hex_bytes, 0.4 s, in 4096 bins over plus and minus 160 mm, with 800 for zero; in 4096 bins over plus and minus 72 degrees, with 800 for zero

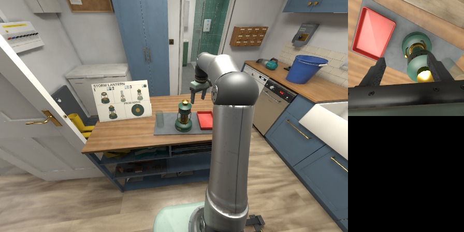R 147 402 604, 0 100 0, -83 0 -55, 75. Camera 677, 0 66 75, 100 0 0

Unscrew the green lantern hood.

5DF98081F805809A68517
